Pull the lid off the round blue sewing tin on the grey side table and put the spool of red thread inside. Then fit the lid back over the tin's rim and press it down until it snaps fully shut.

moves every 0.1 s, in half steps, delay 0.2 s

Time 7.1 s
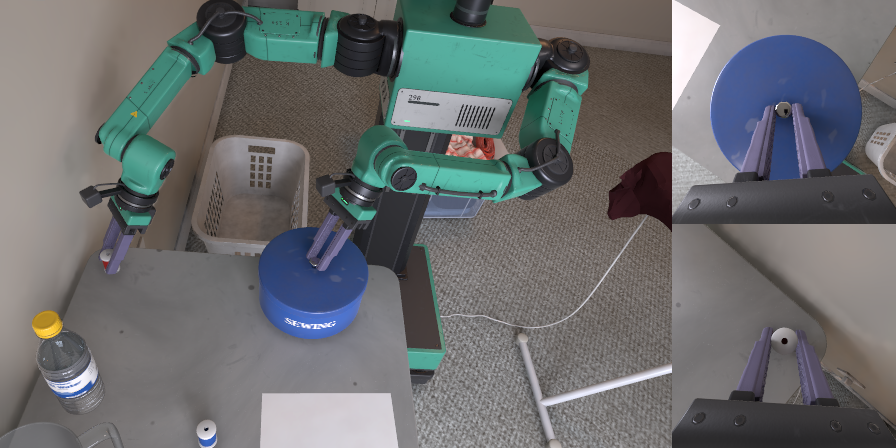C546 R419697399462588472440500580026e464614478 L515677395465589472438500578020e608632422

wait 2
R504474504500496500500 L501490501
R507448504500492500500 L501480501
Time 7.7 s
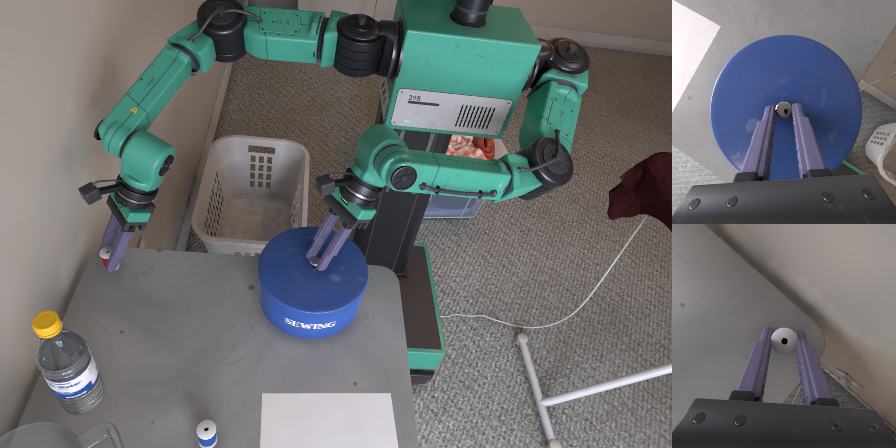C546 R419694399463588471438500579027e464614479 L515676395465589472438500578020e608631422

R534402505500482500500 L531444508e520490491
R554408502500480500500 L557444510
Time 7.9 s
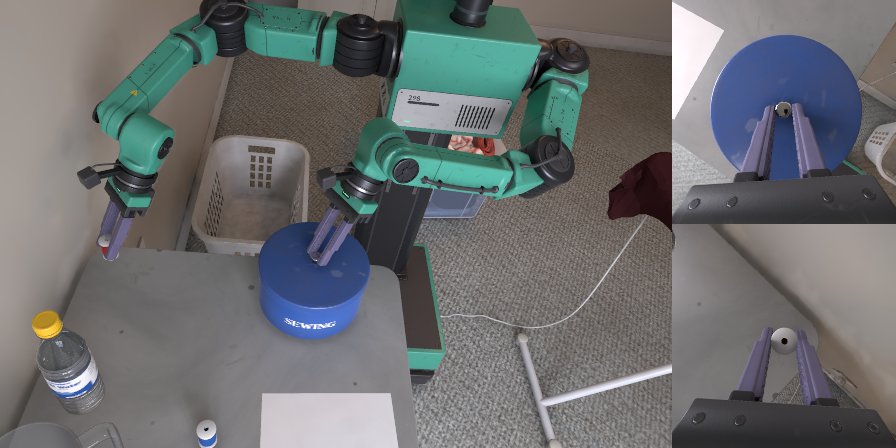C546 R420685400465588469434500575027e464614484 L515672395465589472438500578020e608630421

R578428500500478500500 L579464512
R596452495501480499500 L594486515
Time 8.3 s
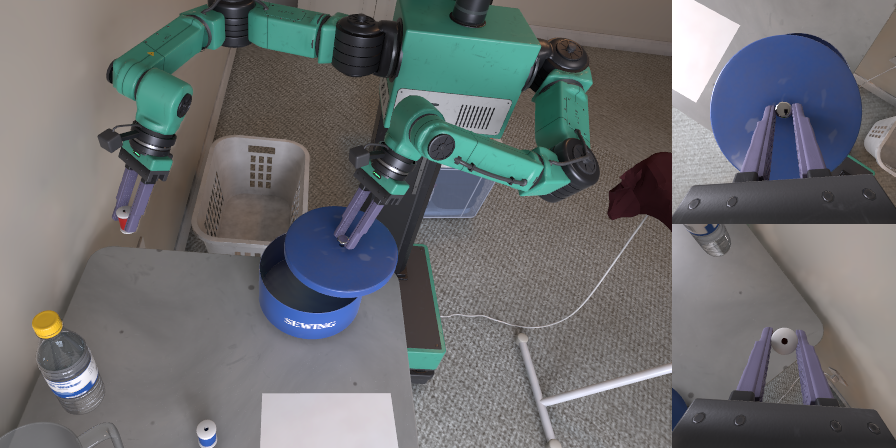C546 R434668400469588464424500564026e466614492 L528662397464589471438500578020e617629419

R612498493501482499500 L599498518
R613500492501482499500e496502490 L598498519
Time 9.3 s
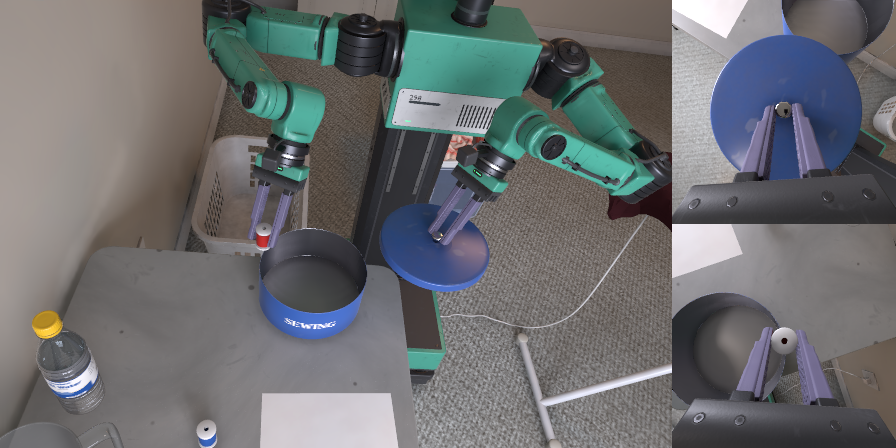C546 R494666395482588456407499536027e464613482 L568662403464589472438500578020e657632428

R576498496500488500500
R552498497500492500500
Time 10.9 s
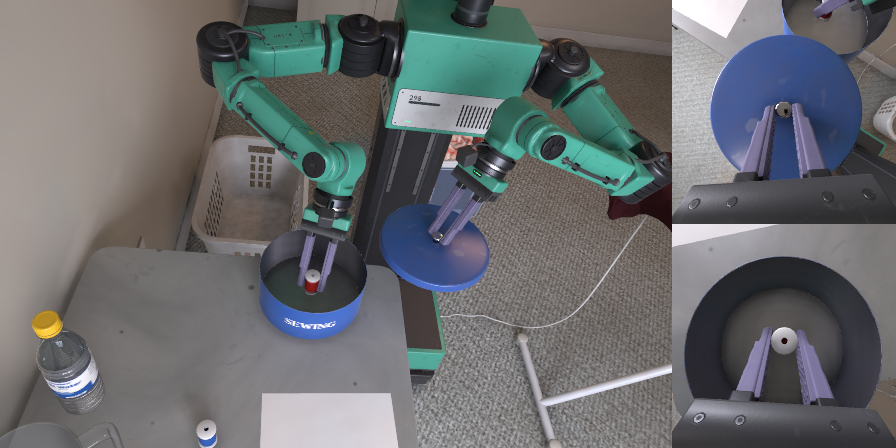C546 R514690389488589455403500526027e466616459 L568662403465589472438500578020e657632428

R500522500
R500514503
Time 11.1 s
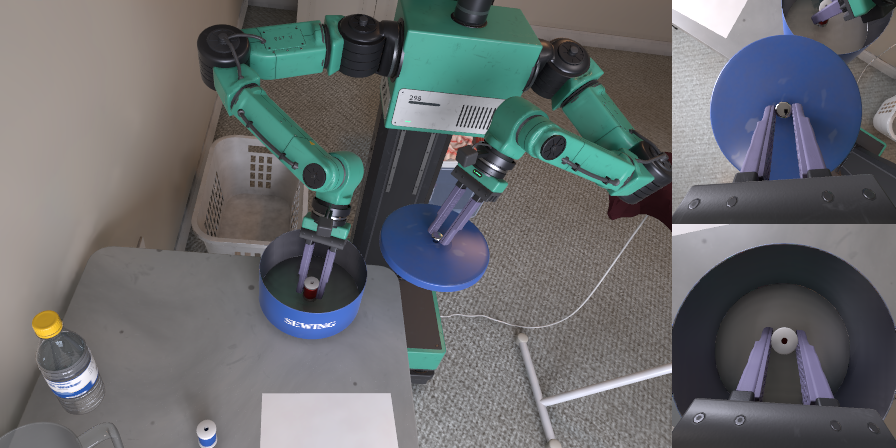C546 R514694389488588455403500526027e467617458 L568662403465589472438500578020e657632428

hold
hold
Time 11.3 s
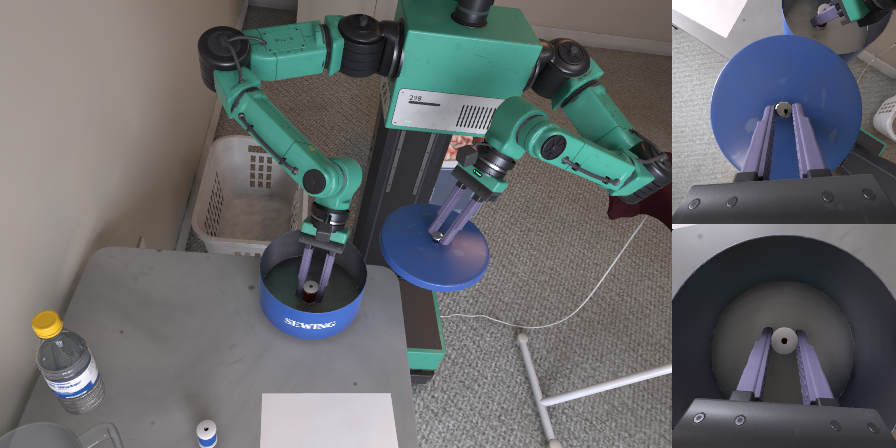C546 R514696389488588455403500526027e467617457 L568662403465589472438500578020e657632428

R500500503500500500521
hold
hold
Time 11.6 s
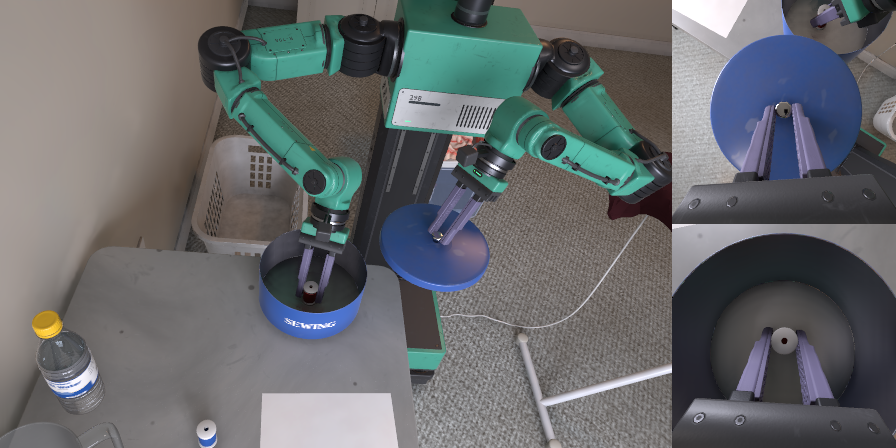C546 R514696389488588454403500526027e467617457 L568662403465589472438500578020e657632428

hold
R501498501
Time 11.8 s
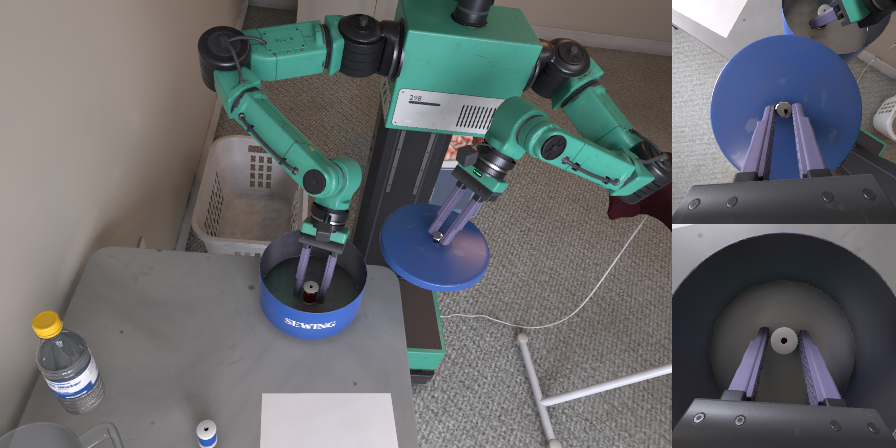C546 R514697389488588454403500526047e467617457 L568662403465589472438500578020e657632428

hold
R502486504
R503466508
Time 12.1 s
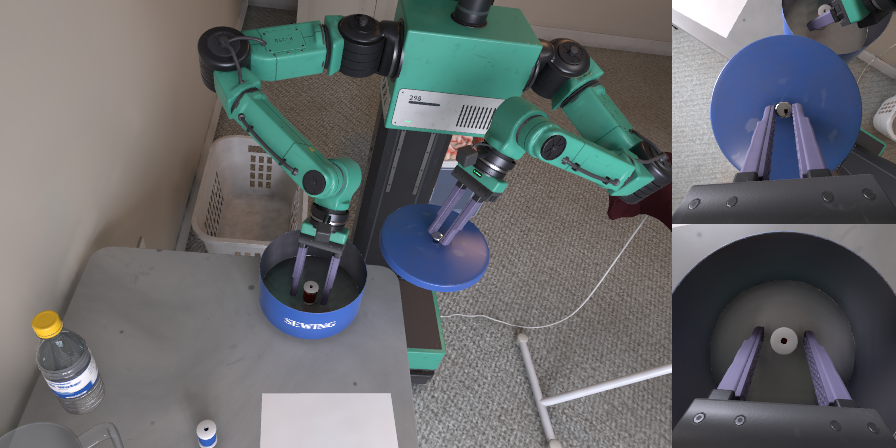C546 R514697389488588455403500526048e467617457 L568662403465589472438500578020e657632428

R503444514
R503422520
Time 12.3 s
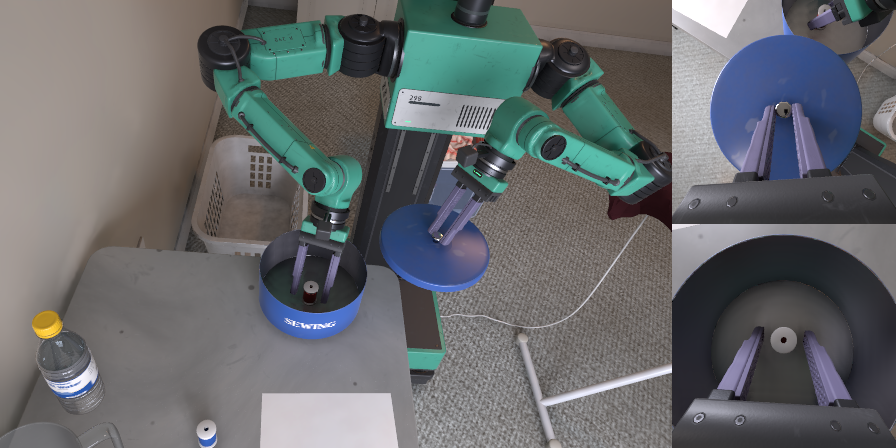C546 R514695390488588455403500526048e467617457 L568662403465589472438500578020e657632428

R503408523 L492498500
R502404524 L473498496
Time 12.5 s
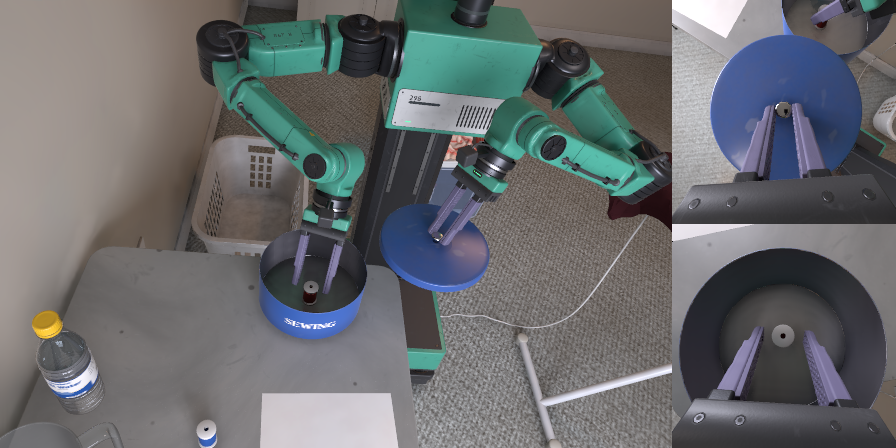C546 R514688391488588454403500526048e466616460 L568662403465589472438500578020e657632428

R485410530501504501500 L449496493
R460424539503510500500 L428498492
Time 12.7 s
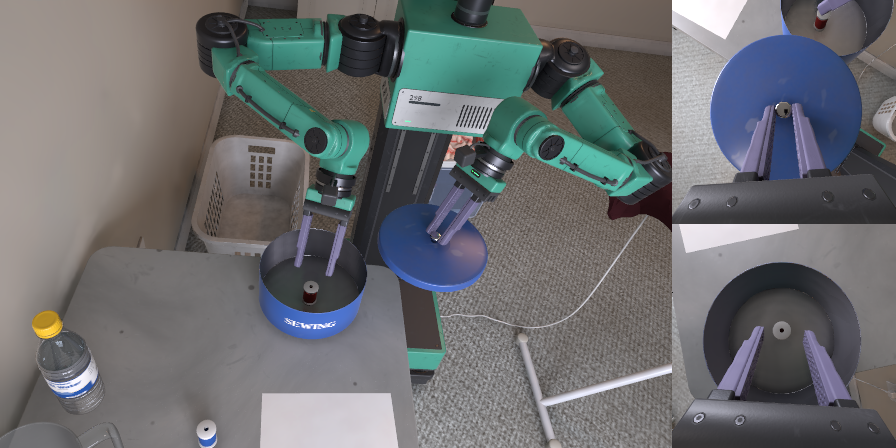C546 R515677394488588454403500526048e465614464 L567662403465589472438500578020e656632427

R436444544506514497500 L413498489
R419464547506518497500 L406496488
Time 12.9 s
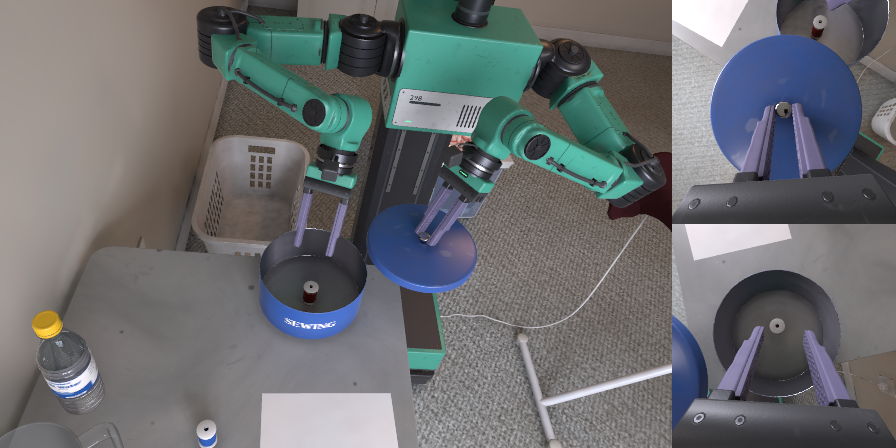C546 R512668397487588455404500528048e464613468 L560662402465589472438500578020e651632424

R412478549506520497500e508510593 L405496487
R412484549507522498500e516514587 L406496488
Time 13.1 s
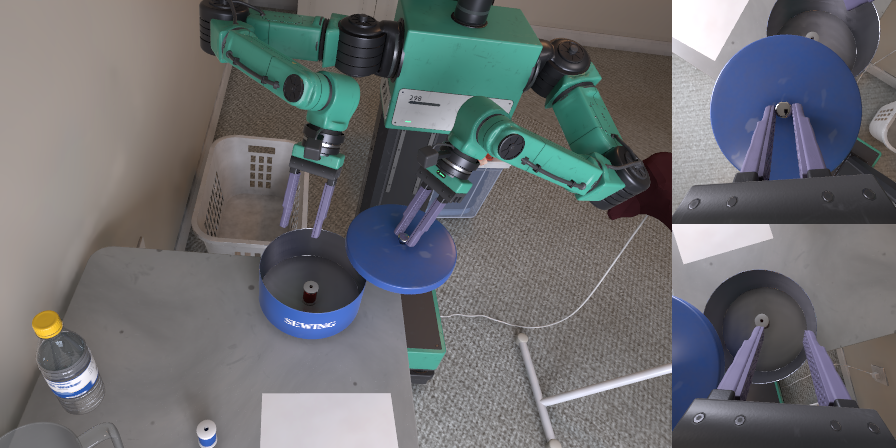C546 R504662402486589457406501533048e464612477 L550662400465590472438500578020e642631421

R412484549507522498500e520514577 L408496486
R412484549507522498500e523512566 L408500486
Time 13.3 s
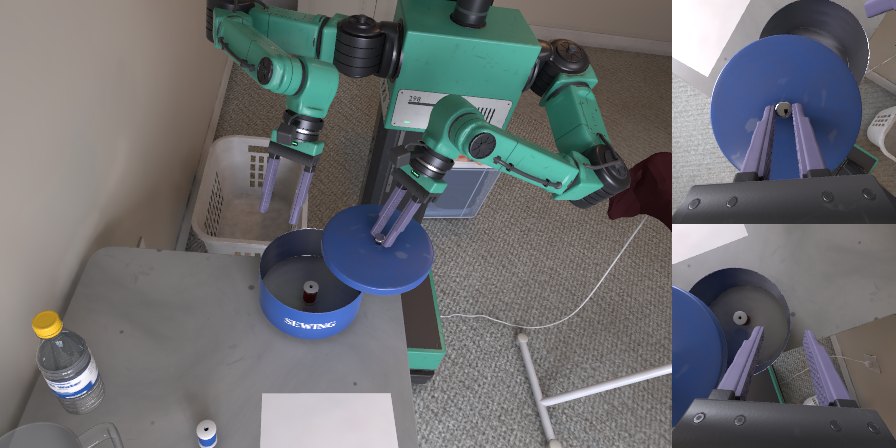C546 R494661407484590461409501541048e465613489 L539662399466590473438500578020e631630418

R412484549507520498500 L416510489
R416484544504520498500 L432522490
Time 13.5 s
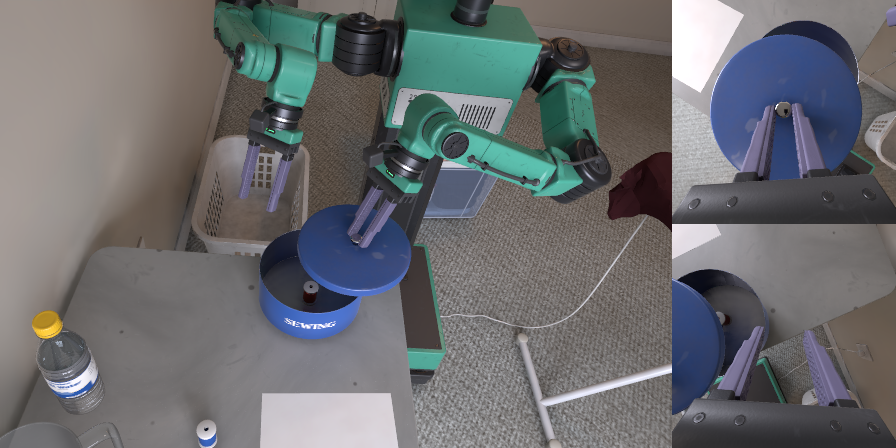C546 R484659412481591464412501548048e467615498 L529662397466590473438500578020e622628418

R432486540504518498500 L456530494
R451490531506512500500 L479532496
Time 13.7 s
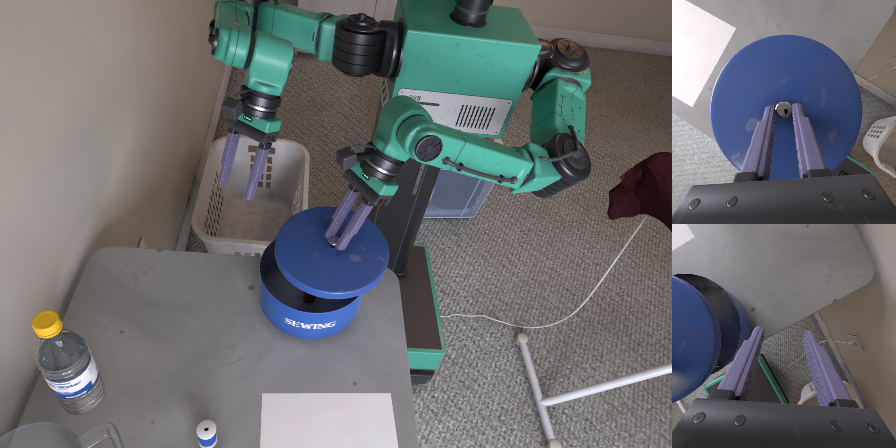C546 R474657417480592468416501554048e470616504 L520664396465590472438500578020e612627419

R472494518503506500500 L494524500
R490496507501504501500 L501510501
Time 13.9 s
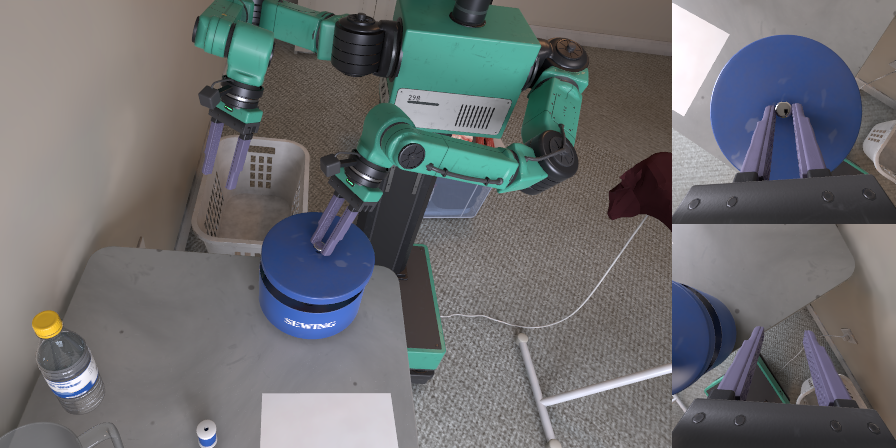C546 R467656422479593470420501560048e472616509 L516668395465590472438500578020e608627420

hold
L501498501
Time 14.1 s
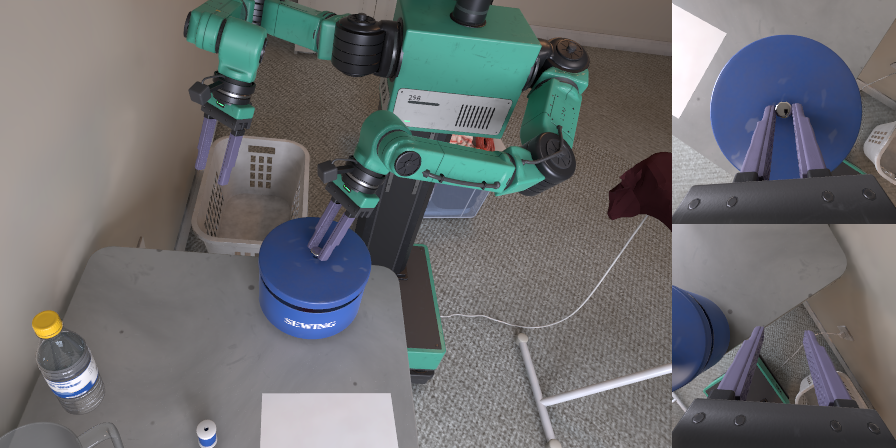C546 R465656423479593471421501561048e473616510 L515670395465589472438500578020e607629421

R501498501
hold
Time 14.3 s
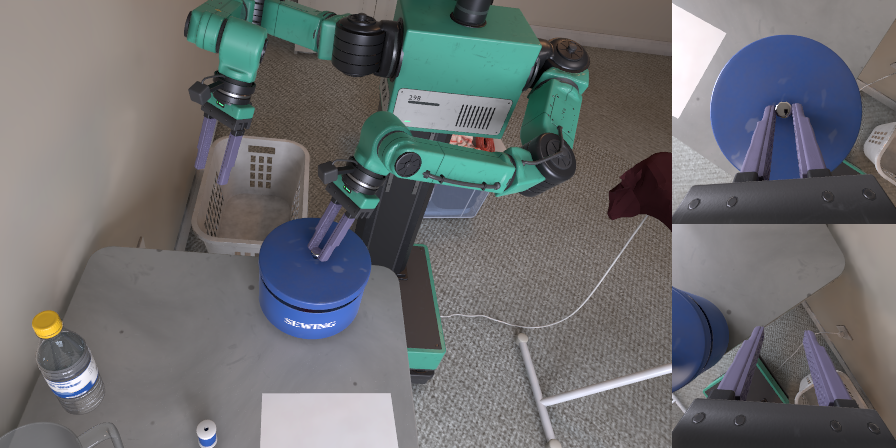C546 R465656423478593472421500561048e473616510 L515670395465589472438500578020e607629421

L503502503
L503508503
L501514501
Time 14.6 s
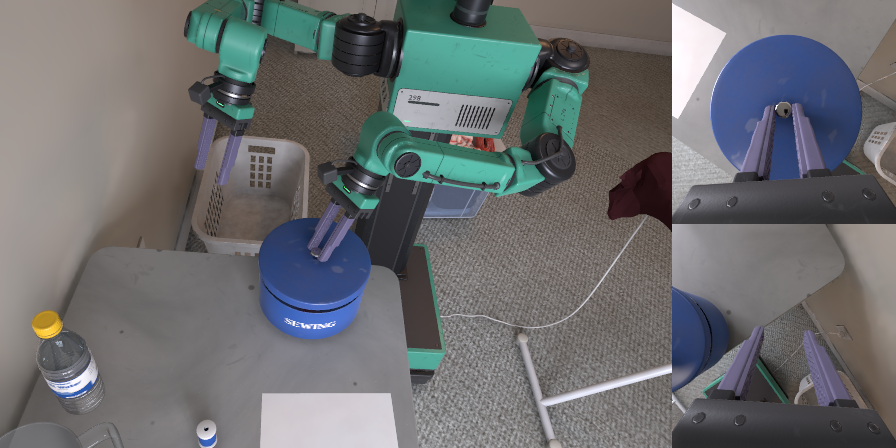C546 R465656423478593472421500561048e473615510 L515670395465589472438500578020e607629421

L501516501
L503516503
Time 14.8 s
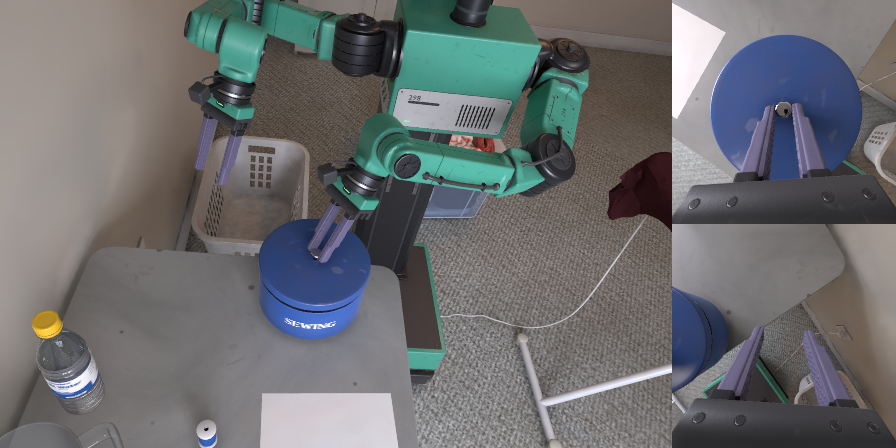C546 R465656423478593472421500561048e473615510 L515671395465589472438500578020e607629421

L503516503
L501518501
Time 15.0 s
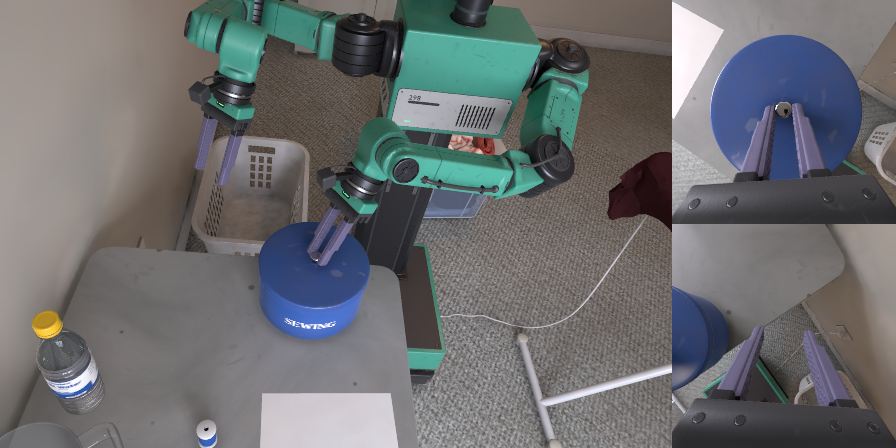C546 R465656423478593472421500561048e473615510 L515674395465589472438500578020e607630421

L501518501
L503512503
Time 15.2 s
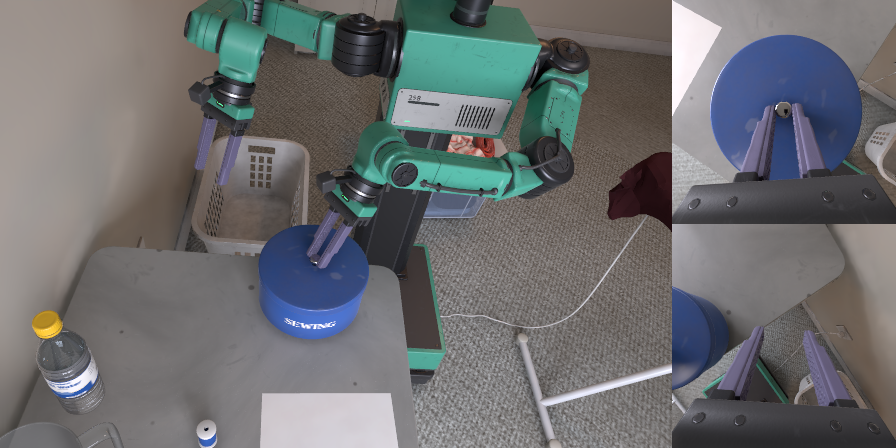C546 R465656423478593472421500561048e473615510 L515676395465589472438500578020e608631421

L503512503
L503508503
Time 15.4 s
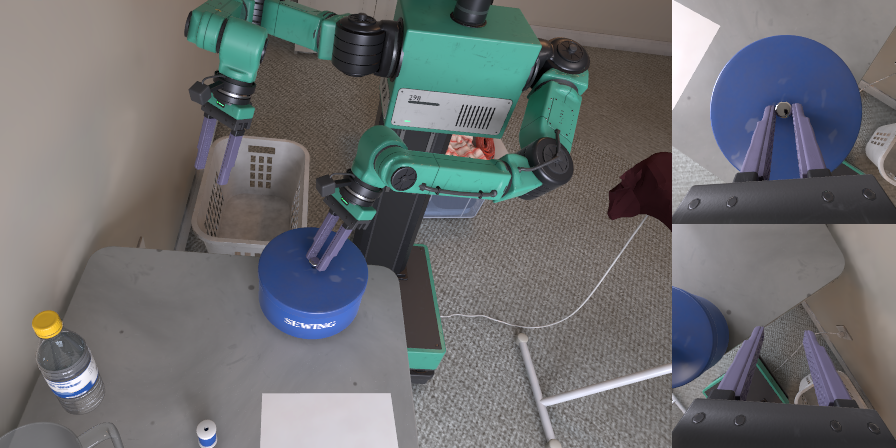C546 R465656423478593472421500561048e473615510 L515677395464589471438500578020e608632422

L503504503
L503500503
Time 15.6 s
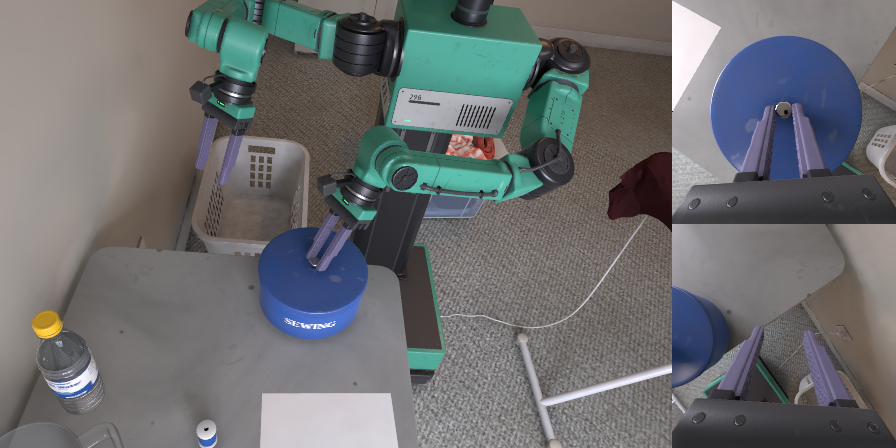C546 R465656423478593472421500561048e473615510 L515677395463588471438500578020e608632422

hold
hold
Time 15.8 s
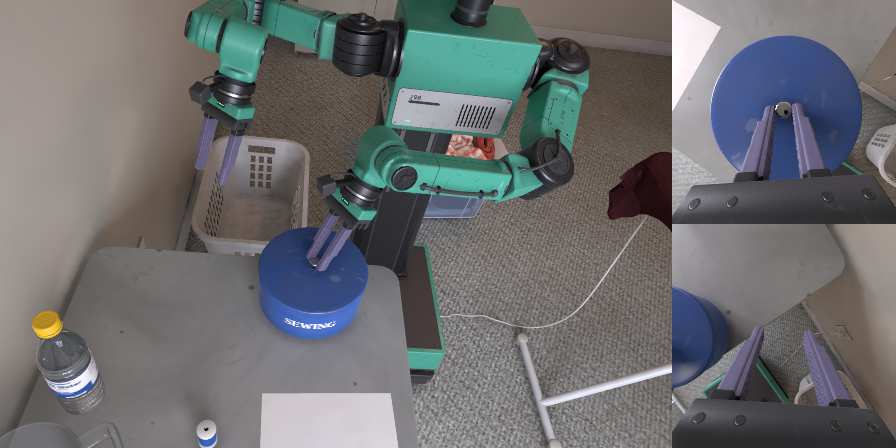C546 R465656423478593472421500561048e473615510 L515677395464589471438500578020e608632422

L503500503500500500526
hold
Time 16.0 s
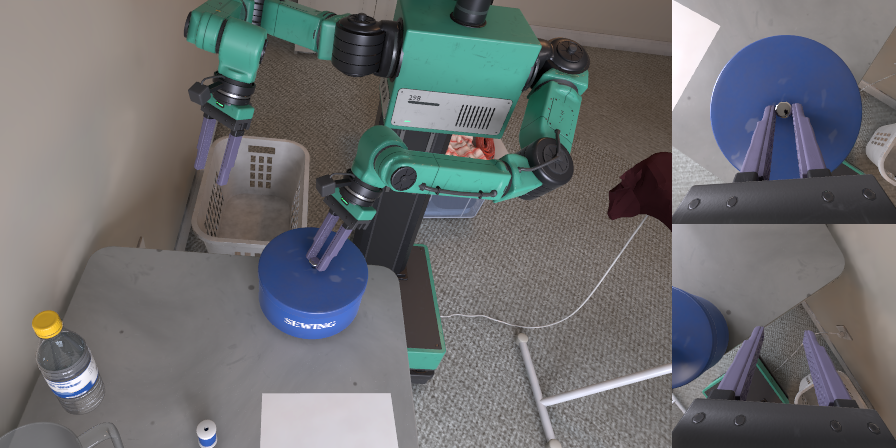C546 R465656423478593472421500561048e473616510 L515677395464589472438500578020e608632422

hold
hold
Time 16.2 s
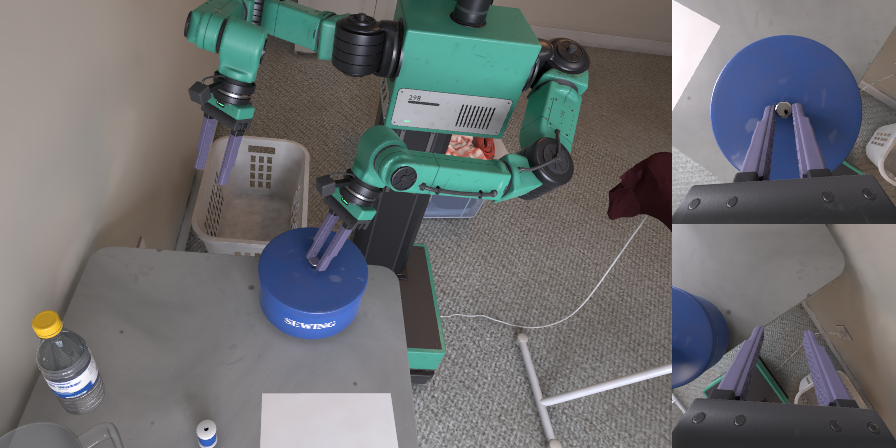C546 R465656423478593472421500561048e473616510 L515677395464589472438500578020e608632422

L503496503
L509478505e503500500
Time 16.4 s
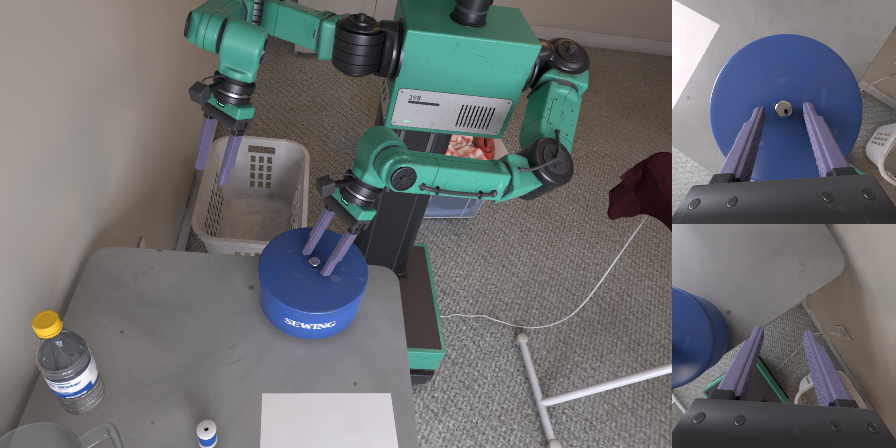C546 R465656423478593472421500561048e473616510 L515677395464589472438500578046e608632422

L516458512
L523436519
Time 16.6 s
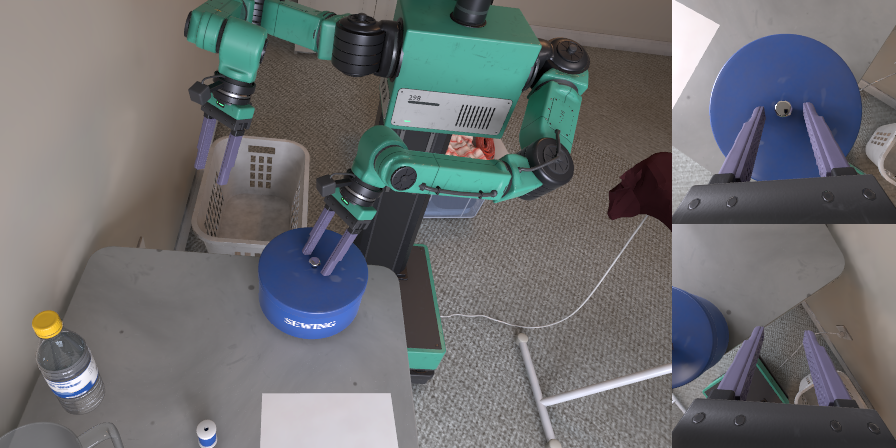C546 R465656423478593472421500561048e473616510 L515677395464589472438500578046e608632422

L529418525
L532412525
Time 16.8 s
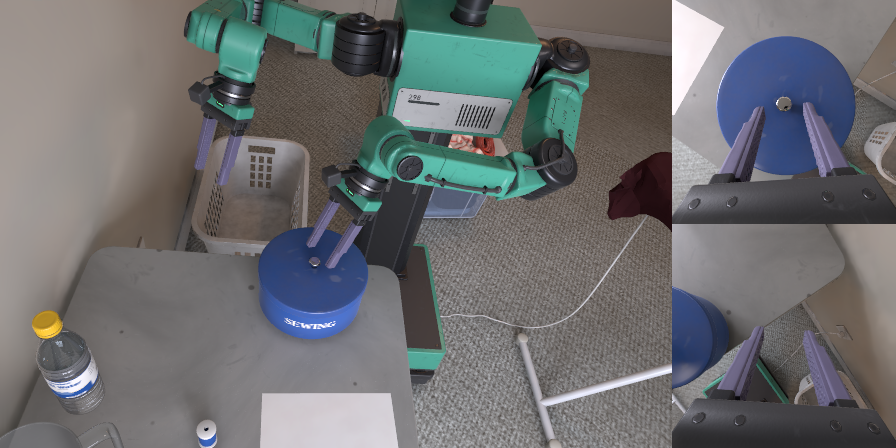C546 R465656423478593472421500561048e473615510 L517671397464589472438500578046e609631421

L530416523
L524436521
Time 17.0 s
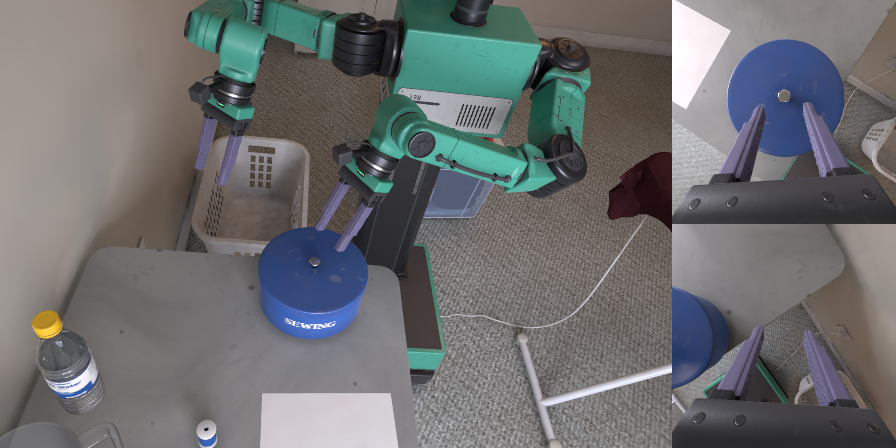C546 R465656423478593472421500561048e473615510 L520662399464589471438500578046e611628420

L516456515
L509476508
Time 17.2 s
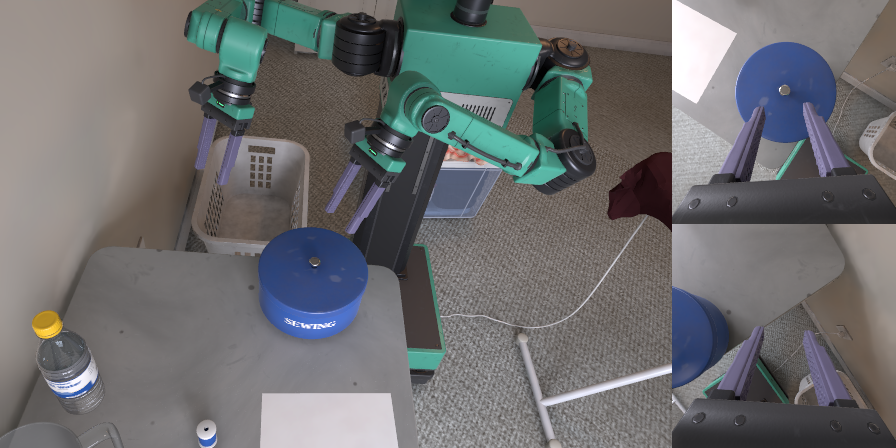C546 R465656423478593472421500561048e473615510 L523653401464589471438500578046e613624418

hold
hold
